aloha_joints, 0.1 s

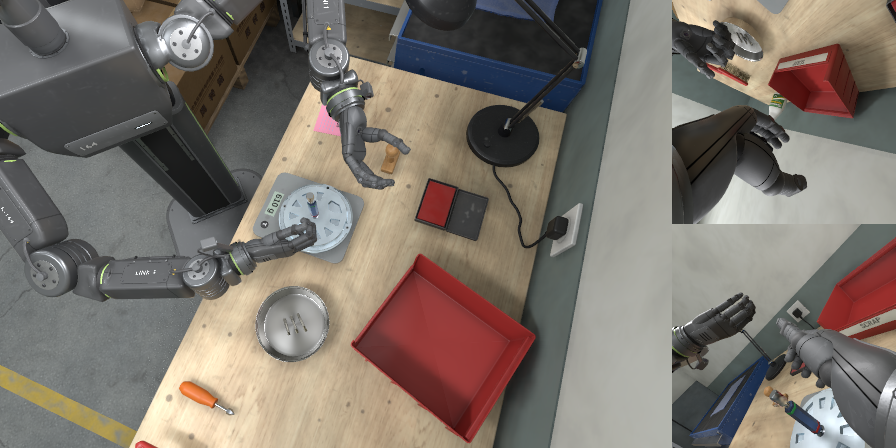R joints 61 -1 -71 72 -45 30 -167, 440 272 161, -67 74 0, 74 67 0, 0, tips 54 81 67, 19 65 87, 4 68 92, -11 63 88, -26 55 76. L joints 38 117 -41 130 21 -20 -32, 487 448 280, 86 50 12, -47 68 56, 44, tips 13 -11 105, 18 -67 105, 3 -67 105, -10 -68 102, -23 -69 92. Torso joints 716. Camera 744 260 845, -34 10 -94, 40 91 -5
[0.656, 2.034, -0.712, 2.267, 0.360, -0.352, -0.564, 0.54, 0.013, -0.011, 0.105, 0.018, -0.067, 0.105, 0.003, -0.067, 0.105, -0.010, -0.068, 0.102, -0.023, -0.069, 0.092, 1.057, -0.011, -1.247, 1.254, -0.788, 0.532, -2.914, 0.00, 0.054, 0.081, 0.067, 0.019, 0.065, 0.087, 0.004, 0.068, 0.092, -0.011, 0.063, 0.088, -0.026, 0.055, 0.076, 0.716]

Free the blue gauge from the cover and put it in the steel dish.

[0.727, 2.030, -0.820, 2.260, 0.195, -0.254, -0.641, 0.54, 0.013, -0.011, 0.105, 0.018, -0.067, 0.105, 0.003, -0.067, 0.105, -0.010, -0.068, 0.102, -0.023, -0.069, 0.092, 1.025, -0.151, -1.302, 1.144, -0.766, 0.464, -2.998, 0.00, 0.054, 0.081, 0.067, 0.019, 0.065, 0.087, 0.004, 0.068, 0.092, -0.011, 0.063, 0.088, -0.026, 0.055, 0.076, 0.715]
